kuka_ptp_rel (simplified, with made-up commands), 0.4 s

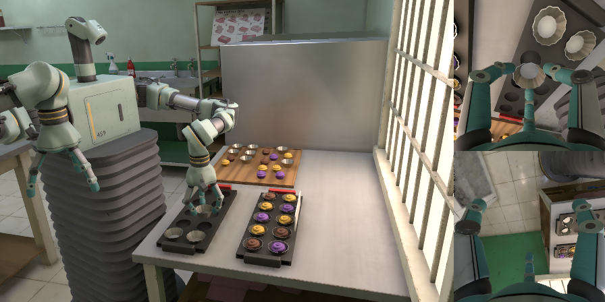R joints 114 69 -87 130 -114 131 128, 331 -323 278, 0 0 -100, 37 93 0, 142, tips 0 -82 147, 71 41 147, -71 41 147. L joints 79 13 -85 93 -138 115 -67, 480 1 79, 0 0 -100, -32 -95 0, 54, tips 0 35 146, 30 -17 146, -31 -18 146. Torso joints 338. Base. Camera 1075 -744 623, -52 78 -35, 84 54 -5

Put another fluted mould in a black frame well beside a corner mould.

R: PTP_REL {A1 0.05, A2 0.04, A3 -0.02, A4 -0.07, A5 -0.01, A6 0.05, A7 -0.12}
L: PTP_REL {A1 -0.80, A2 -0.83, A3 0.54, A4 -1.01, A5 -1.15, A6 0.53, A7 -0.62}
L: GRIP(39.0)
